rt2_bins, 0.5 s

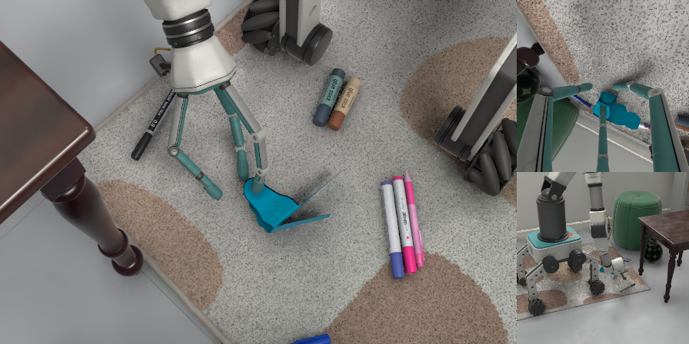R 433 -78 39, 39 60 -70, -87 49 -7, 47, tips 0 -31 199, 25 15 199, -26 15 200. Base. Camera 662 149 916, -27 -23 -93, -60 80 -2

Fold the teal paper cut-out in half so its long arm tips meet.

0 124 126 125 128 128 130 255 128 148 122 104 114 120 152 114 120 128 128 128
